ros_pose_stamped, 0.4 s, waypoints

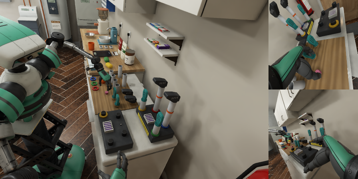R 516 -285 178, -35 82 -45, 71 55 45, 96, tips 15 -12 123, 21 106 124, 4 106 125, -13 107 122, -28 104 102. L 379 363 113, 0 0 -100, -84 55 0, 75, tips 15 -2 124, 24 -91 125, 6 -92 125, -10 -40 66, -21 -39 60. Base. Camera 551 -626 857, 6 80 -60, 99 2 12
right_pose: {position: {x: 0.5158, y: -0.2854, z: 0.1781}, orientation: {x: -0.269, y: -0.806, z: -0.394, w: 0.350}}
right_gripper: {position: 0.0960}
right_thumb: {thumb_x: 0.0150, thumb_y: -0.0121, thumb_z: 0.1231}
right_index: {index_x: 0.0211, index_y: 0.1057, index_z: 0.1242}
right_middle: {middle_x: 0.0040, middle_y: 0.1063, middle_z: 0.1253}
right_ring: {ring_x: -0.0125, ring_y: 0.1067, ring_z: 0.1216}
right_little: {little_x: -0.0281, little_y: 0.1044, little_z: 0.1022}
left_pose: {position: {x: 0.3788, y: 0.3629, z: 0.1133}, orientation: {x: 0.476, y: -0.880, z: 0.002, w: 0.001}}
left_gripper: {position: 0.0750}
left_thumb: {thumb_x: 0.0154, thumb_y: -0.0016, thumb_z: 0.1244}
left_index: {index_x: 0.0242, index_y: -0.0913, index_z: 0.1253}
left_middle: {middle_x: 0.0062, middle_y: -0.0918, middle_z: 0.1252}
left_ring: {ring_x: -0.0099, ring_y: -0.0405, ring_z: 0.0659}
left_little: {little_x: -0.0211, little_y: -0.0389, little_z: 0.0595}
base: {forward: 0.0000, left: 0.0000, turn_left: 0.000}

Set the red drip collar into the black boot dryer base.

right_pose: {position: {x: 0.5158, y: -0.2856, z: 0.1785}, orientation: {x: -0.269, y: -0.807, z: -0.393, w: 0.349}}
right_thumb: {thumb_x: 0.0149, thumb_y: -0.0120, thumb_z: 0.1231}
left_pose: {position: {x: 0.2815, y: 0.4545, z: 0.0541}, orientation: {x: 0.498, y: -0.867, z: 0.001, w: 0.001}}
left_gripper: {position: 0.0751}
left_thumb: {thumb_x: 0.0155, thumb_y: -0.0017, thumb_z: 0.1244}
left_index: {index_x: 0.0242, index_y: -0.0915, index_z: 0.1252}
left_middle: {middle_x: 0.0061, middle_y: -0.0924, middle_z: 0.1251}
left_ring: {ring_x: -0.0100, ring_y: -0.0405, ring_z: 0.0660}
left_little: {little_x: -0.0208, little_y: -0.0396, little_z: 0.0586}
base: {forward: 0.0001, left: 0.0000, turn_left: 0.000}
